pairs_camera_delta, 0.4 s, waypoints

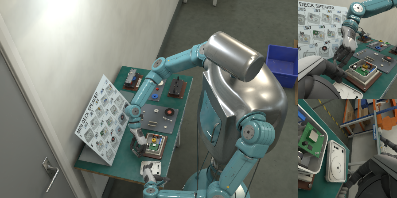R -69 281 1760, -33 83 46, 64 55 -53, 33, tips 15 13 124, 15 79 126, 6 43 66. L 51 357 1605, 56 3 83, 71 50 -50, 96, tips 15 12 123, 21 -106 124, 4 -106 125. Base. Camera 2367, -6 -66 -75

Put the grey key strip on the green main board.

R: position x=+39 y=-26 z=+2 rotation rx=-0.9 ry=-11.4 rz=-13.6 grip=-14 thumb thumb_x=+0 thumb_y=+5 thumb_z=+0 index index_x=+0 index_y=-6 index_z=+0 middle middle_x=+0 middle_y=+0 middle_z=+0 | L: position x=+0 y=+0 z=-1 rotation rx=-0.1 ry=-0.1 rz=-0.3 | base forward=+0 left=+0 turn_left=+0.0
